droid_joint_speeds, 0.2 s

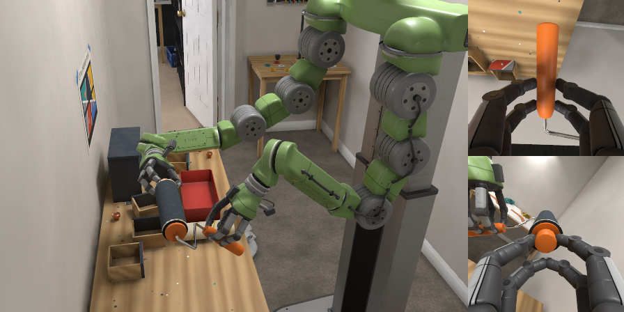R joints 1 27 23 40 124 -106 -6, 629 40 318, 7 100 1, 78 -6 62, 23, tips 19 -19 146, 18 19 146, -18 5 141, -18 -5 141. L joints -5 -12 23 120 142 114 53, 519 160 240, 61 -5 -79, 8 100 0, 21, tips 19 18 145, 18 -19 146, -18 -19 146, -18 18 146. Torso joints 780. Base. Camera 763 1011 938, -28 -83 -48, -95 31 1

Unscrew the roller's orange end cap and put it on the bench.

[0.00, 0.15, -0.27, 0.24, -0.01, 0.02, -2.06, 0.94, 0.000, 0.000, 0.000, 0.000, 0.000, 0.000, 0.000, 0.000, 0.000, 0.000, 0.000, 0.000, 0.00, 0.00, 0.00, 0.00, 0.00, 0.00, 0.00, 0.95, 0.000, 0.000, 0.000, 0.000, 0.000, 0.000, 0.000, 0.000, 0.000, 0.000, 0.000, 0.000, 0.000, 0.000, 0.000, 0.00]
